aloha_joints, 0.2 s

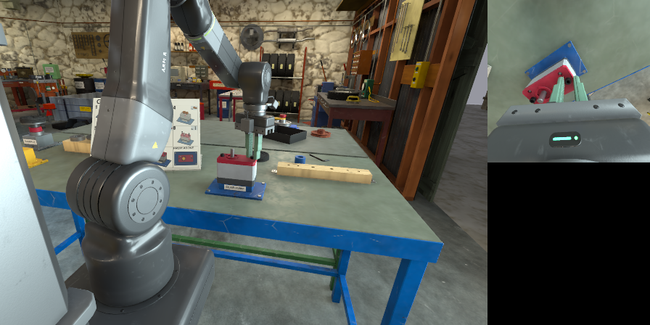R joints 16 24 98 0 58 -168, 434 -173 126, 0 0 -100, -47 -88 0, 18. Torso joints 449. Base. Camera -264 -262 367, 92 15 -36, 17 -98 2
[0.274, 0.416, 1.712, -0.001, 1.017, -2.926, 0.16, 0.449, 0.000, 0.000, 0.000]

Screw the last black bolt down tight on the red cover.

[0.276, 0.415, 1.714, 0.006, 1.010, -2.931, 0.00, 0.449, 0.000, 0.000, 0.000]
